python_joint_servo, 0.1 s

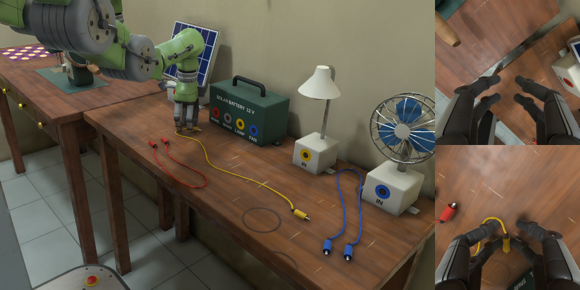R joints -29 7 38 45 146 109 135, 489 31 16, -1 2 -100, 79 62 0, 29, tips 19 -22 147, 18 22 147, -18 11 147, -18 -16 148. L joints 23 -28 81 51 136 125 -106, 447 355 135, 6 2 -100, 78 -63 3, 24, tips 18 20 147, 18 -20 147, -18 -20 147, -18 20 146. Torso joints 744. Base. Camera -147 -829 522, 59 66 -47, 76 -66 2
right.servo_j([-0.499, 0.115, 0.658, 0.788, 2.551, 1.900, 2.364])
right.gripper.move(0.029)
right.move_thumb(0.019, -0.022, 0.147)
right.move_index(0.018, 0.022, 0.147)
right.move_middle(-0.018, 0.011, 0.147)
right.move_ring(-0.018, -0.016, 0.148)
left.servo_j([0.407, -0.489, 1.412, 0.891, 2.379, 2.180, -1.847])
left.gripper.move(0.024)
left.move_thumb(0.018, 0.020, 0.147)
left.move_index(0.018, -0.020, 0.147)
left.move_middle(-0.018, -0.020, 0.147)
left.move_ring(-0.018, 0.020, 0.146)
torso.move(0.744)
base.move(0.000, 0.000, 0.000)

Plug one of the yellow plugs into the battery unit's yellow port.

right.servo_j([-0.499, 0.104, 0.679, 0.799, 2.539, 1.928, 2.350])
right.move_middle(-0.018, 0.004, 0.144)
right.move_ring(-0.018, -0.011, 0.146)
left.move_ring(-0.018, 0.020, 0.147)
